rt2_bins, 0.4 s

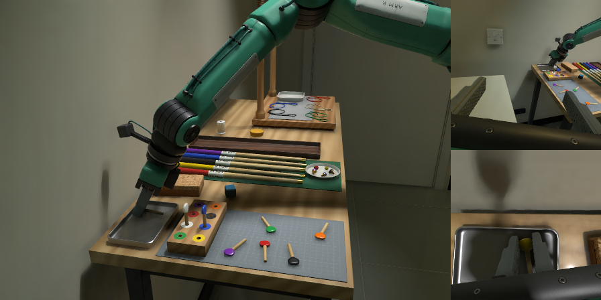R 749 -558 19, 37 -25 -89, -56 -83 0, 19. L 639 88 245, 45 -88 -15, -89 -44 -6, 110. Camera 945 145 429, -46 -80 -37, -86 51 -3

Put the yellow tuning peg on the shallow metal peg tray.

0 128 128 128 128 128 128 185 128 128 128 128 128 128 0
